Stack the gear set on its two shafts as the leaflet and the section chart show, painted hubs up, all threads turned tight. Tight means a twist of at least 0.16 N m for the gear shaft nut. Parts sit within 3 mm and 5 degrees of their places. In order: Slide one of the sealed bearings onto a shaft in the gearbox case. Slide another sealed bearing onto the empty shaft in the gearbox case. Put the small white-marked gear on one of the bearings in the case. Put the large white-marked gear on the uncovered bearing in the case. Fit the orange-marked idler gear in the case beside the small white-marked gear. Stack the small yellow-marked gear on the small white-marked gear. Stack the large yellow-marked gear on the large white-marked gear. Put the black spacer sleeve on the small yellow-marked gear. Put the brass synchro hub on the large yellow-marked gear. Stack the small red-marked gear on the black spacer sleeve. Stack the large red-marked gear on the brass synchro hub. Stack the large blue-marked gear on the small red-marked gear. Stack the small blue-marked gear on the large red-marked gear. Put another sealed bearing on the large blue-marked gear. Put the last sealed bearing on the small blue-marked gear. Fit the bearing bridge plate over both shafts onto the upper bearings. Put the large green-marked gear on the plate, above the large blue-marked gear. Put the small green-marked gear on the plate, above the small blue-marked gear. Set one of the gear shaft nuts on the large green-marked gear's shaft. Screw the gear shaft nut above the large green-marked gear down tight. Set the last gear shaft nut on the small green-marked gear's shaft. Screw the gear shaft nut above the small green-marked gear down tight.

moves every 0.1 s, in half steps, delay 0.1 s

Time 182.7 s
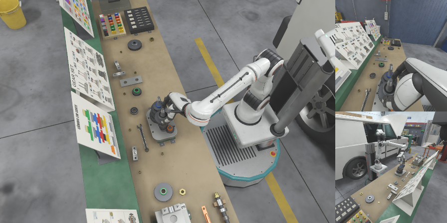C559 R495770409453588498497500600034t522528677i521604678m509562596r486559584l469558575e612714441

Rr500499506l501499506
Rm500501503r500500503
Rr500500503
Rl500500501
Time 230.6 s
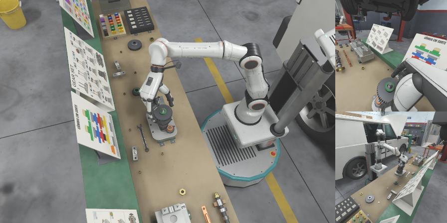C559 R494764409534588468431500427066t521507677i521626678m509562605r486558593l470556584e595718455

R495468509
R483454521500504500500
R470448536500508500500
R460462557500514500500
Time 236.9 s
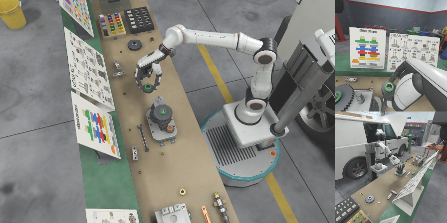C559 R477761444497588453400499505029t522532676i522600677m509564589r486561579l469559572e612713457

R550434438
R548442442500500500500
R540464451
R528486465
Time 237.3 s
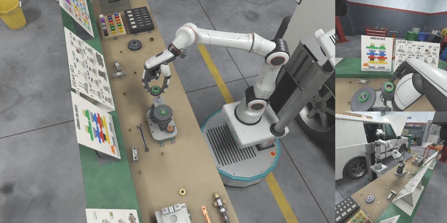C559 R487748431496588453400499506029t522532676i522600677m509564589r486561579l469559572e623712455

R515506480
R507516492
R503512500
hold
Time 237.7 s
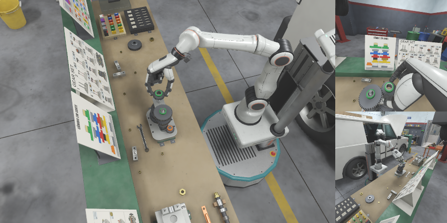C559 R490750427497588453400500506029t522532676i522600678m509564589r486561579l469559572e627712454

hold
hold
hold
R500504503
R498510504
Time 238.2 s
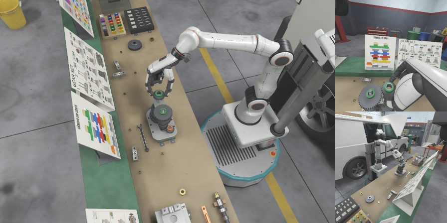C559 R490750427497588453400500506029t522532676i522600677m509564589r486561579l469559572e627712454

R500514503
R501514502
R501518502
R500522500
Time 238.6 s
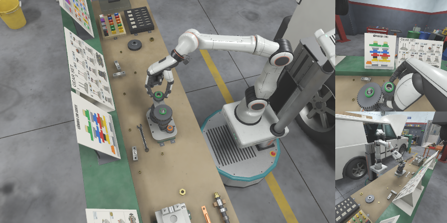C559 R489754427497588453400500506029t522532676i522600677m509564589r486561579l469559572e627712454

R502522499
R503518500
R501518502
R501522502
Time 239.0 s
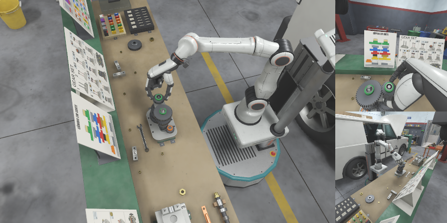C559 R489759427497588453400500506029t522532676i522600677m509564589r486561579l469559572e628712454

R501520502t503519496
R501514502t502515497i501488498
Rt500505499i500496499
Rt499499500i500501500
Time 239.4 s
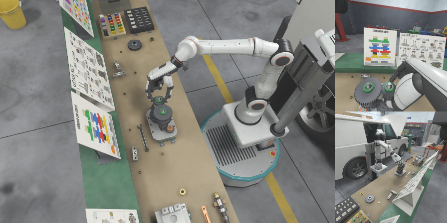C559 R489763427497588453400500505029t523532676i522600678m509564589r486561579l469559572e628712454

Rt499498500
Rt499498500i500501500
Rt499498500i500502500
Rt499495500i500505500m500499502r500499502l500499502
Ri500505500m500499508r500500505
Ri500503500m500497511r500499506l501497507
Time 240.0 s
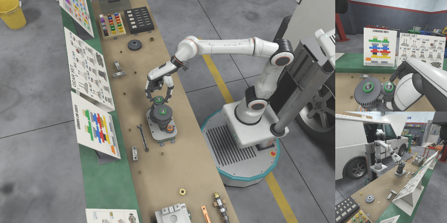C559 R489763427497588453400500506036t522527677i521605678m509563590r486561581l469559573e628711454

Rt500499500m500498510r500495507l501498505
Rm500500508r500496506l502497505
Rr500498506l501499506
Rm500501503r500501505
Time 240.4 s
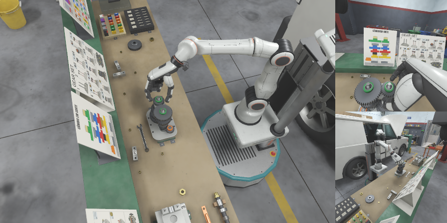C559 R489763427497588453400500506038t522525677i521607678m509561603r486556589l470555580e628711454

Rr500500503l500501504
Rr500500502
R501496502l500500501
R502484506m500500501
R501466512
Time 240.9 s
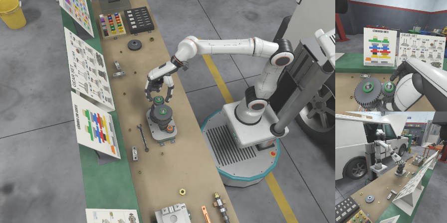C559 R489763427497588453400500506038t522525677i521607678m509562605r486557594l470556585e628711454

R504448528502498499500
R509442534502496499500
R523448490504488499500
R535466432507480499500t500504500i500498500
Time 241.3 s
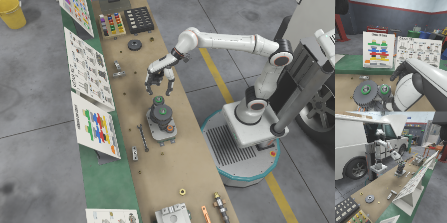C559 R490753432498589454400500505038t522525677i521607678m509562606r486557594l470555585e627711454

R539480401511476501500t500506500i500493500
R538490396513472500500i500491500
R537498395511470501500t500505500i500496500
R534508397511468501500t500504500i500496500
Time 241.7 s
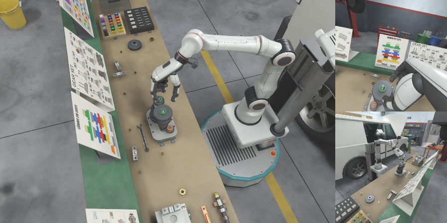C559 R498748414505592461401500487031t522530677i522601678m509562606r486557594l470555585e628712454

R533516400512466503500t500504500
R533522403511466504500t500501500i500498500m500500499
R534526407509466505500t500507499i500492499m500500497r500501497l501501497
R532532408509464505500t500502500i500498500m499500500r499500500l501500500
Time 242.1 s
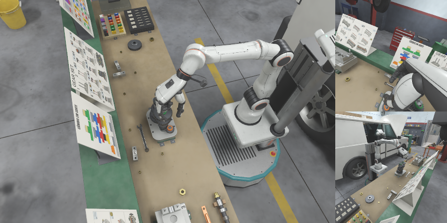C559 R505752392511596474407501463025t522534677i522598678m509562605r486557594l470555585e625712453

R532536411509466508500t500509498i500492498m500500498r500500498l500500498
R532540414509466508500t500498501i500503501m500500502r500500502l500500501
R533542416509466508500i499503501l500500501
R532546411507466509500
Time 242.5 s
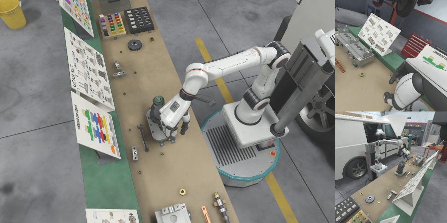C559 R512760373511598486420501440016t522540676i522593677m509562603r486557592l470556583e620712450

R534548410505468509500t500498500
R536550410505468509500
R536554410505470509500
R534554414503474510500
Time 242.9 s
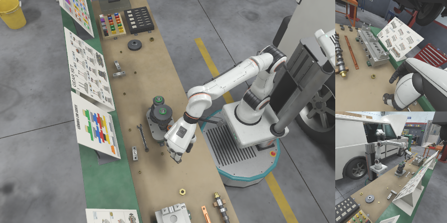C559 R519771353507600496438501422023t521535677i521597678m509562605r486557594l470556585e615713445

R533558418502476509500
R528556429501482507500
R518556455498490504500
R510554477498494501500
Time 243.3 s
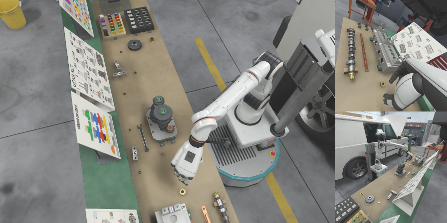C559 R525783335501600501453501412023t521535677i521597678m509562605r486557594l470556585e611715437

R503540495497498500500
R502526499
R501510502
hold
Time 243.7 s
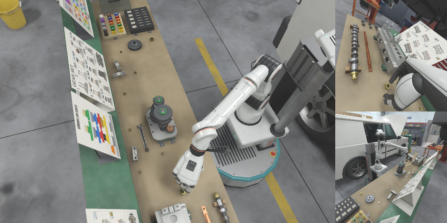C559 R526793331500600501455501411023t521535677i521597678m509562605r486557594l470556585e609716435

hold
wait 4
R501498504
hold
hold
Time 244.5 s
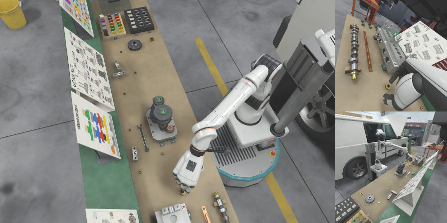C559 R526793331500600500455500411023t521535677i521597678m509562605r486557594l470556585e609715436

R500498503
hold
R498498501t500501500i500498500
R489506493t500502500
R478516485
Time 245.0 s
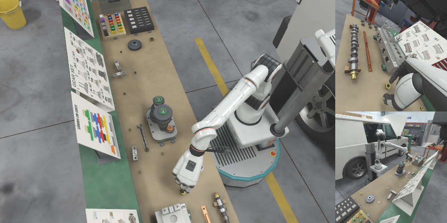C559 R526793331500600500455500411022t521536677i521597678m509562605r486557594l470556585e609716435

R470534478500502500500
R469546476
R475548481498502501500
R486544488
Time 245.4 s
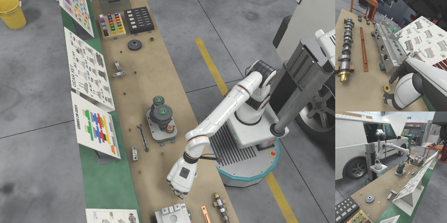C559 R519802326501600501454501411020t522537677i521596678m509562605r486557594l470556585e603719429

R495532497497502502500
R498522501
hold
hold
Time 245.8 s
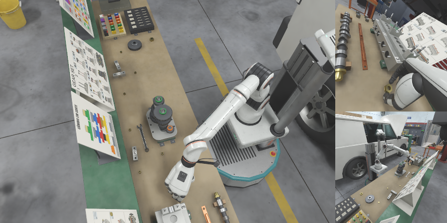C559 R518808325500600500453500412020t522537677i522595678m509562605r486557594l470556585e601720427

Rt500503500i500497500
Rt499508500i500491500
Rt500505500i500494500
R502502503t500506499i500492498m500500499r500500498l500500499
Rt501512497i502487496m500499495r500500496l501500496
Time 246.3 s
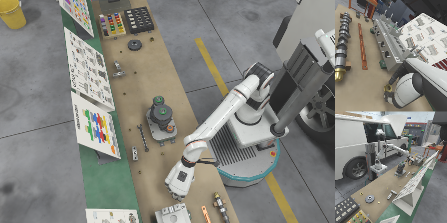C559 R518808325500600499453499412012t521543677i522590679m509562605r486557594l470556585e601720427

Rt501516496i502484496r500500496
Ri502486496m500500495r500500496l501501496
R501500502m500500495r500500496l501501496
R501496502t502515496r500500496
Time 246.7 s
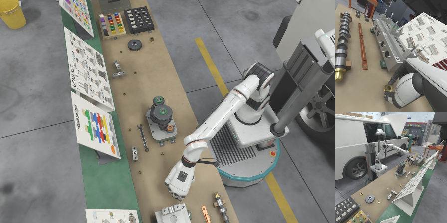C559 R518808325500600500453500412009t521544677i522587678m509561600r486557590l470556581e601720427

R501486502m500500496r500501496l500501497
R499470506m500500496r500501496l500501497
R497448515
R494434528500498500500m500500496r499501496l500501497
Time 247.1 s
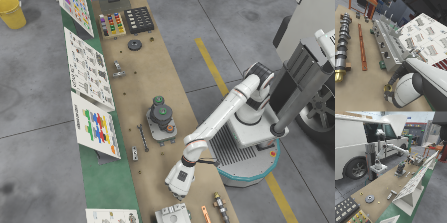C559 R518806325500600500453500412009t521544676i522587678m510562595r486558585l470557576e601720428

R487430551500494500500
R482430570500490500500m500501497r499501497l500501498
R479432580502486499500m500502498r500502498l500501498
R477434581502484499500
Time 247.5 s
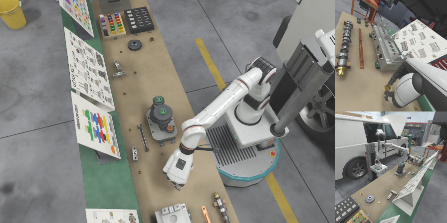C559 R515791335499600499457499410009t521544676i522587678m510562591r486558581l469559573e604717434

R476438580502484499500
R476436583502482499500
R477438584502480499500
R476438585503480498500
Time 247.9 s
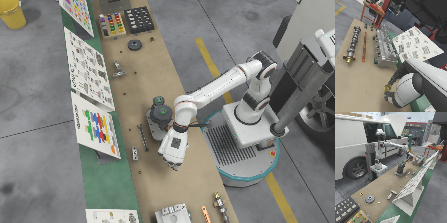C559 R510777352499600499469499405010t521544676i522587678m510564590r486560579l469559572e605716440

R477442584502480496500
R476444585503480498500
R475446588502480499500
R475446588502482499500
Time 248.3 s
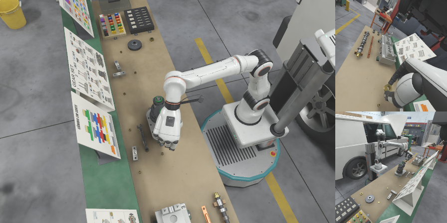C559 R505765371499600499483499401010t521544676i522587678m510564590r486560579l469559572e601716443

R473452592503482498500
R473456592503484498500
R475464588502488496500
R479468583502490496500
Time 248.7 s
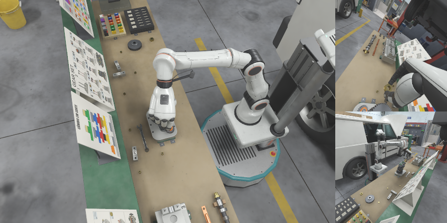C559 R500754390498600499497499400010t521544676i522587678m510564590r486560579l469559572e593719446

R482480570503492498500
R485488558
R490500539
R495506522
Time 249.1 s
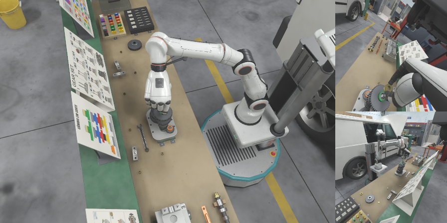C559 R495749406499600499502499400010t521544676i522587678m510564590r486560579l469559572e586722449

R500506510
R501502504
hold
hold
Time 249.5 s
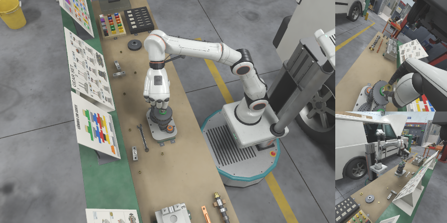C559 R495750409500600500502500400010t521544676i522587678m510564590r486560579l469559572e585723450

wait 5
R503498500
hold
hold
hold
R502504499
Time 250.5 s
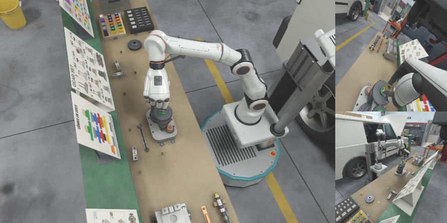C559 R495750409500600500502500400010t521544676i522587678m510564590r486560579l469559572e585723450

R502510499
R502514499
R503516500
R501516502
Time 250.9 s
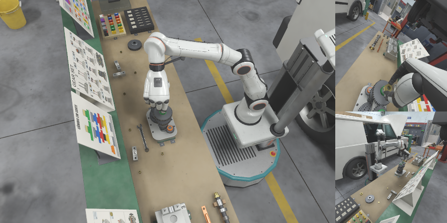C559 R494753408500600500502500400010t521544676i522587678m510564590r486560579l469559572e586722450

R502514503500504500500
R503506500500532500500
R503498500498560501500
R504498502500574503500
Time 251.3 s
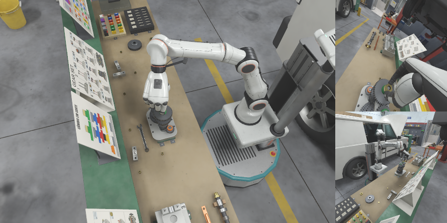C559 R494756408501600500486501401010t520544676i522587678m510564590r486560579l469559572e590720450

R504498502500574503500
R504498499500572503500
R503498500500570503500
R504498499501568504500
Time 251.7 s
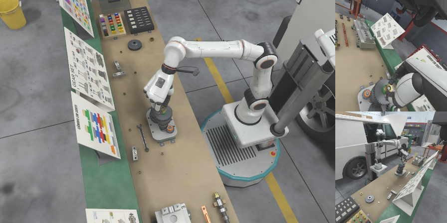C559 R494756408502600500436501424010t520544676i522587678m510564590r486560579l469559572e609714451

R504498499501556504500t505515496i502487497m499500499r499501500
R504498499500528503500
R503498500500508503500
hold
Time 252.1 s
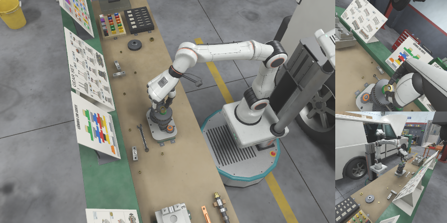C559 R494756409501600499415500448010t520545676i522588678m509564589r485561580l469559572e619712452

hold
Rt502509498i501492498
Rt500502500i500499500
Rt500499500i500501500
Rt500499500i500501500
Rt501498500i500502500
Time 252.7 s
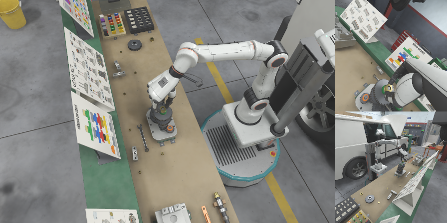C559 R494755409500600500415499448012t520543677i522589679m509564589r485561580l469559572e619712452

Rt501498500i500502500
Rt501493500i500508500m500498504r500499502l501498503
Rt500491500i499510500m500499506r500499505l500498505
Rt500493500m500497508r500498505l501497508
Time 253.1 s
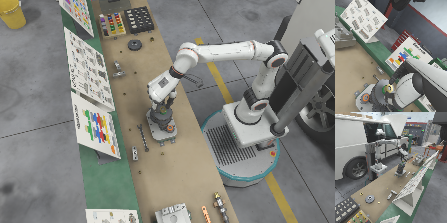C559 R495756408500600500415500448019t521538677i522594679m509562591r485560581l469558573e619712452

Rm500500509r500498509l501498507
Ri500501499l501500504
Rm500501506r500499507l501500502
Rr500500503l501500502
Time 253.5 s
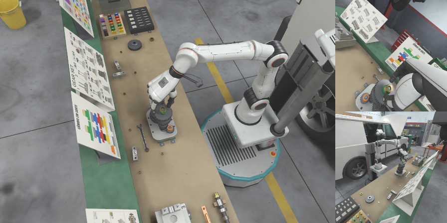C559 R494756408500600500415500448027t521533677i521601678m509561601r486557590l469556581e619712452

Ri500499500m500500503r500500503l500500502
Rm500501503l500500502
hold
Rl501499501
hold
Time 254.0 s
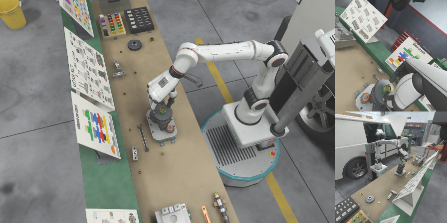C559 R494756408500600500415500448027t521533677i522600678m509562605r486557594l469556584e619712452

hold
R513500507
R522502515502500499500
R515502532
R506500546
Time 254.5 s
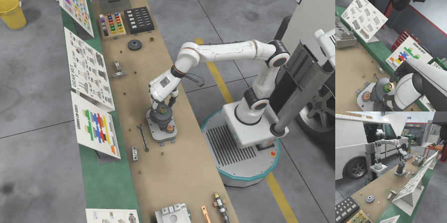C559 R497756410500600500415500448027t521533677i522600678m509562605r486557594l470555584e622712453

R519500546
R537498534i500493499
R549498507i501492499
R550498483i501492499
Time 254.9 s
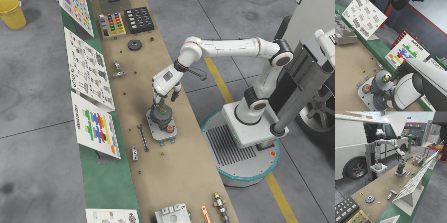C559 R501756418500600500414500448029t521533677i520605678m509562606r486557594l470555584e627712454

R535500460i502495500
R509500450
R481502456i500502500
R462500471i499503500
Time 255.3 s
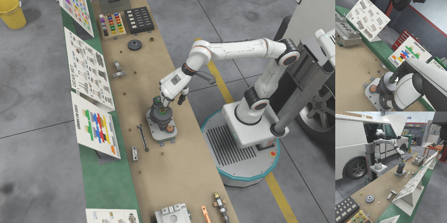C559 R507756411500600501414500448025t521533677i522597678m509562606r486557594l470555584e632712455

R455500497
R458498521i499503501
R472500542i499503501
R491500553
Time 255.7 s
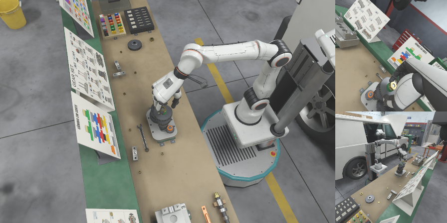C559 R499756409501600501415501447028t521533677i522602678m509562606r486557594l470555584e623712453

R517498548i499496499
R540498535i500494499
R551498510i500493499
R552498485i501492499
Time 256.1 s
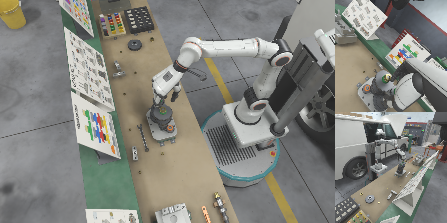C559 R501757418500600500415500448029t521533677i520605679m509562606r486557594l470555584e627712454

R535498460
R510500449i501499500
R484502457i501501500
R463500473i500503500
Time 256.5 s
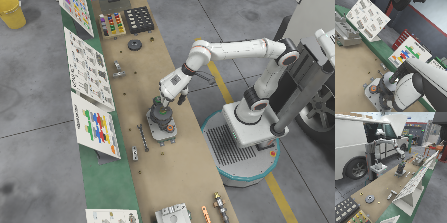C559 R507756411500600501414500448025t521533677i521596677m509562606r486557594l470555584e632712455

R455500497i500503500
R459500519i499504501
R472500542
R491498553i498500500
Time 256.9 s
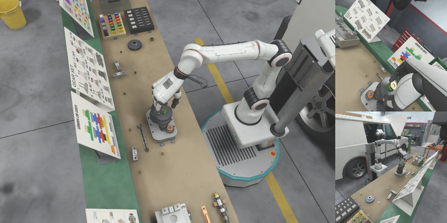C559 R499757409501600501415501447028t521533677i522601678m509562606r486557594l470555584e623712453

R518498549i499496499
R540498535i500494499
R551498510i501493499
R552498485i501492499
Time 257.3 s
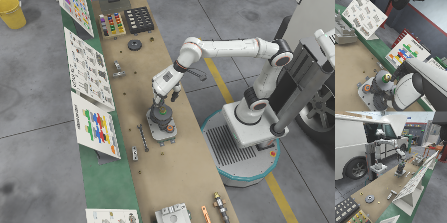C559 R501757418500600500415500448030t521533677i520605678m509562606r486557594l470555584e627712454

R535498460i501494500
R510500449i501499500
R484502457i500501500
R465500472i500503500
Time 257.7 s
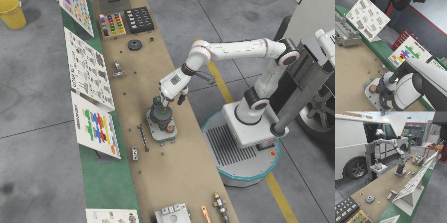C559 R507757411500600501414500448025t521533677i521596678m509562605r486557594l470555584e632712455

R455500497i500503501
R458500521i499504501
R472500542
R491498553
